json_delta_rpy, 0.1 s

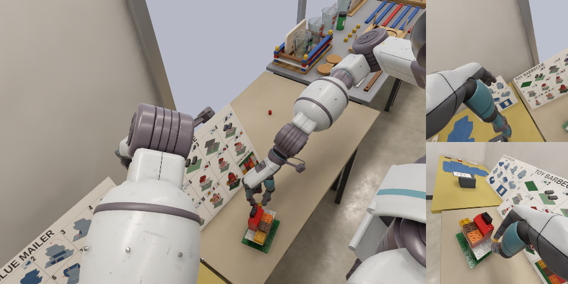R 446 49 91, -17 20 -97, 68 74 3, 1, tips 21 42 153, 24 73 155, 9 55 79. L 520 328 506, 0 0 -100, -100 0 0, 119, tips 22 14 152, 30 -130 154, 6 -130 154. Base. Camera 110 517 1052, 50 -46 -74, -76 -64 -12

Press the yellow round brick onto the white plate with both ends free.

{"right": {"position": {"x": -0.5, "y": 0.4, "z": -0.2}, "rotation": {"roll": 0.2, "pitch": -0.2, "yaw": 0.0}, "grip": 0.00}}
